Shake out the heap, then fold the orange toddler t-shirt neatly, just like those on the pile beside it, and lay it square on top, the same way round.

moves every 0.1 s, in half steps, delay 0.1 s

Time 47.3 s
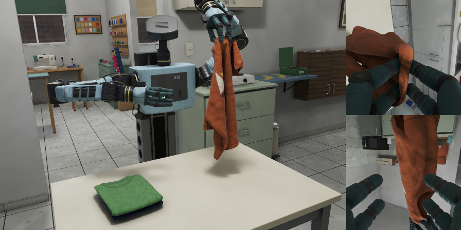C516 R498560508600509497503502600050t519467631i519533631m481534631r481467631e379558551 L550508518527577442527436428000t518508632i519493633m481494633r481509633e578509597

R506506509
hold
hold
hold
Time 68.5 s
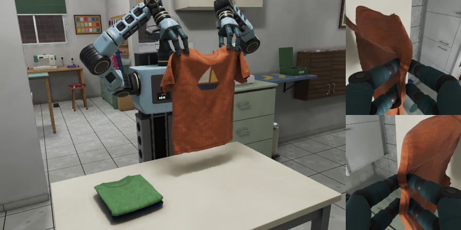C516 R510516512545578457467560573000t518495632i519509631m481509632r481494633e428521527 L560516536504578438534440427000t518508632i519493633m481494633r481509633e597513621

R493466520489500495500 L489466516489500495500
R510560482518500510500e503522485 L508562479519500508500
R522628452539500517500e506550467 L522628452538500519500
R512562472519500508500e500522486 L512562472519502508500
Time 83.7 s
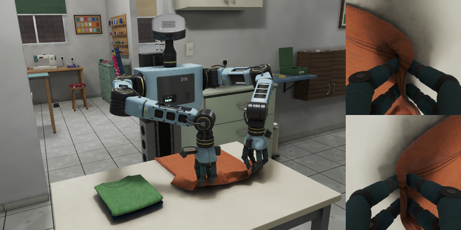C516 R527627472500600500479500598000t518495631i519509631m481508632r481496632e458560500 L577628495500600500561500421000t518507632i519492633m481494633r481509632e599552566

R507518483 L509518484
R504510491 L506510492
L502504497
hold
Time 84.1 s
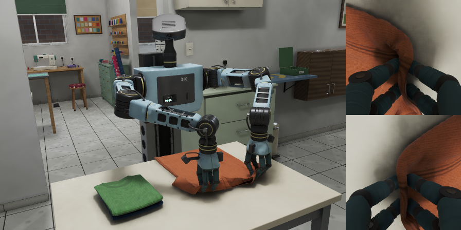C516 R529631469500600500480500598000t518495631i519509631m481508632r481496632e460561500 L579630492500600500561500421000t518507632i519492633m481494633r481509632e598554564

hold
hold
hold
hold
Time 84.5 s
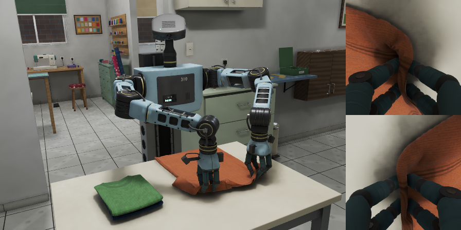C516 R529631469500600500480500598000t518495631i519509631m481508632r481496632e460561500 L579631492501600499561499421000t518507632i519492633m481494633r481509632e598554564

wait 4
Rt500524484i500463474m500463472r500536471 Lt501474483i500539469m500538470r500463472
Rt500507493i500483489m500483488r500515488 Lt501491493i500519487m500517487r500482488
Rt500485499i500509499m500510498r500487498 Lt501513499i500491497m500489497r500509498
Rt500479500i500519500m500520499r500476499 Lt501520500i500480498m500478498r500519499
Rt500477501i500523501m500523500r500475499 Lt500522501i500476499m500476499r500523500
Rt500487501i500516501m500516501r500483500 Lt500513500i500483500m500483500r500516500
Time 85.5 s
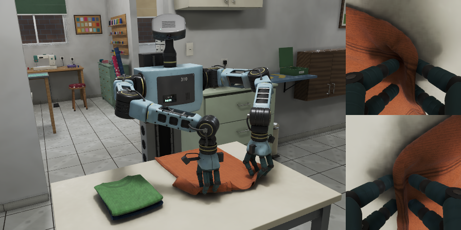C516 R529631469500600500480500598030t518476631i519522631m481522631r481478631e460561500 L579631492501600500561499421030t519525631i519478631m481478631r481522631e598554564

Rt500496500i500506500m500506500r500493500 Lt500504500i500493500m500494500r500506500
Rr500499500
L499500502t500497500i500506500m500505500r500494500
R500500500 Lt500491498i500514497m500514497r500486497
L500500500t500486496i500522494m500521494r500479494
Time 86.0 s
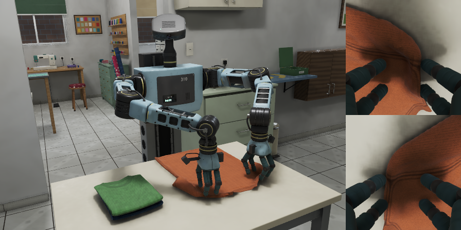C516 R529631469500600500480500598041t518471631i519529631m481528631r481471631e460561500 L579631492501600500561499421038t519528631i519474631m481473631r481526631e598554564

R501500498 L501498498t500490497i500514496m500514496r500486496
R501498496 L502498497t500495500i500506499m500506499r500494499
R502498494 L503498495t500500502i500498502m500498502r500501502
R502498494 L503498492i500496503m500496503r500504503
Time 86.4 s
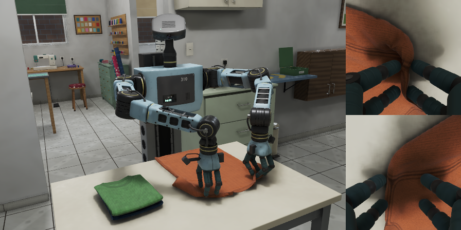C516 R529631468500600500480500598041t518471631i519529631m481528631r481471631e461562501 L579631492501600500561499421011t519516628i519489627m481489627r481511627e597554564

R503498492 L503498492
R504498491 L504498491
R505496489 L505498489i500498501m500498501r500502501
R508496486 L508496486t500501501i500498501m500498501r500502501
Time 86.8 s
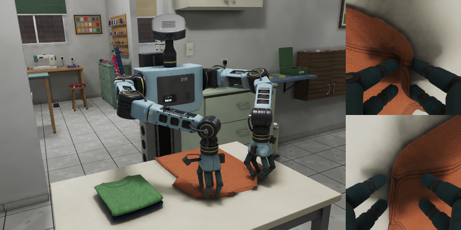C516 R530631466500600500480500598041t518471631i519529631m481528631r481471631e462562501 L580631490500600500561499421015t519517630i519486629m481485629r481514630e596555563

R509492480 L509492480m500498501
R510488475 L512488476
R512482472 L514482473t500510501i500487501m500488501r500513501
R512470472 L514470473t500510500
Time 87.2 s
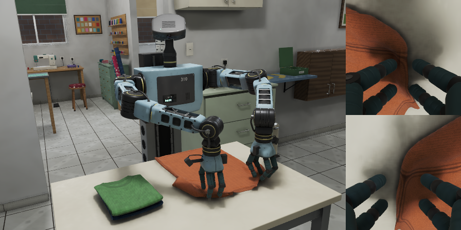C516 R531630463500600500480500598041t518471631i519529631m481528631r481471631e467562502 L581630487500600500561500421018t519518631i519484630m481483630r481516630e593556560

R512452476 L512452476
R508434486 L506434485r500505500
R502420497 L501420496t500501500
R498418506 L497418505
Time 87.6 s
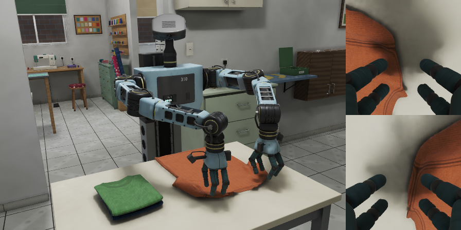C516 R533622459500600500480500598041t518471631i519529631m481528631r481471631e470559503 L583622483500600500561500421039t519528631i519472631m481473631r481528631e590553559

R495428511e494462498 L495428511
R494448513 L495446511
R494470508
hold
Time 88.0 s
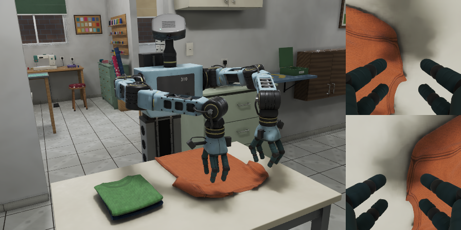C516 R533611460500600499480501598041t518471631i519529631m481528631r481471631e468554503 L583612484501600499561499421040t519528631i519472631m481472631r481528631e591548560

hold
hold
R499498519500504500500 L501498506500508500500
R498496538500510500500 L502498511500516500500
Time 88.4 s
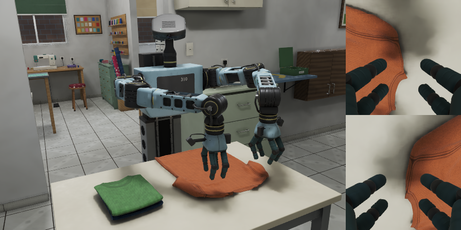C516 R533611460500600500480500598041t518471631i519529631m481528631r481471631e468553503 L583611484500600500561499421040t519528631i519472631m481472631r481528631e591548560

R499494565500520500500 L504498515500526500500
R499492585500526500500 L503498519500536500500
R499492599500532500500 L507498522500542500500
R500494605500534500500 L506500523500544500500
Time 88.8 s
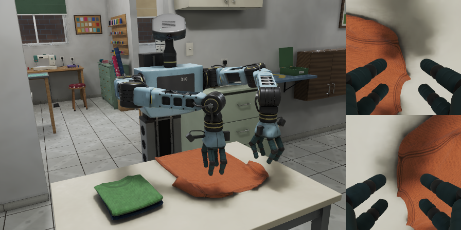C516 R533610469500600499490501599041t518471631i519529631m481528631r481471631e462552501 L583611486500600500549499413040t519528631i519472631m481472631r481528631e594548562

R502496606500534500500e478486497 L506500523500546500500
R505496606503534500500 L507500522500546500500
R507498605503534500500 L507500522500546500500
R507498605503534500500 L507500522500546500500e514494512
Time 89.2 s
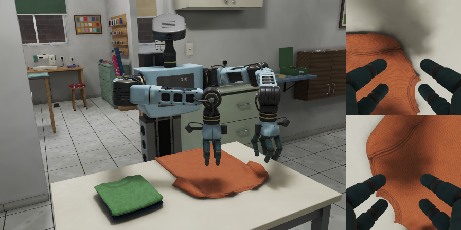C516 R534609486500600498509502600041t518472631i519529631m481528631r481471631e458550500 L585611489500600499526499403040t519528631i519472631m481472631r481528631e598548565

R508498603503534500500 L504500522500546500500
R508498603502534501500 L504500522500546500500
R511498603502534501500 L504502522500544500500
R511500603502534501500 L506502523500544500500
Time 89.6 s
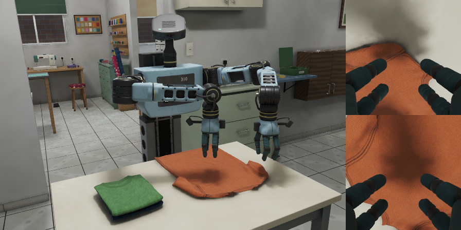C516 R535609502500600499527501596041t518472631i519529631m481528631r481471631e459549501 L585611492500600499500499400040t519528631i519472631m481472631r481528631e600547568

R514500602501534498500e529490508 L504502522500544500500
R515500601501534498500 L504500522500546500500
R516502599501534498500 L502502521500546500500
R516506599503534500500 L502504521500546500500
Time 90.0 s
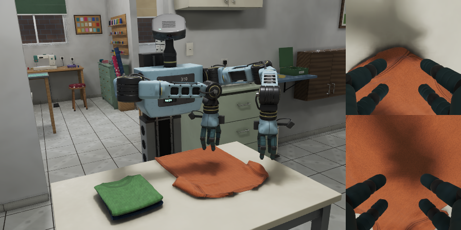C516 R538609518500600499545501590041t518472631i519529631m481528631r481471631e464547502 L586612495500600499476499403040t519528631i519472631m481472631r481528631e603547570

R517512597502536501500 L502510521500546500500
R519518599502536501500 L502514521501546498500
R520524597500536500500 L502518521501546498500
R523530596501536498500e561508525 L502522521500546500500
